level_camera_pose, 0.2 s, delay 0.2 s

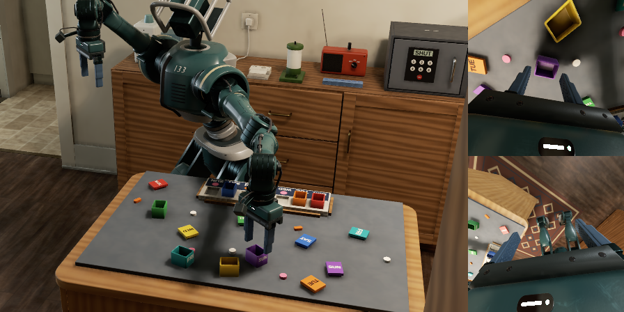R -425 609 1842, 0 100 0, -54 0 84, 110. L 81 837 1286, 0 100 2, -65 -2 76, 58. Base. Camera 905, 1 43 90, 100 -3 0
R394652710500600500446500584110 L520709571500600502435498576058 B500500500

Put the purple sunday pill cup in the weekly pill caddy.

L520710571501600500435500576058
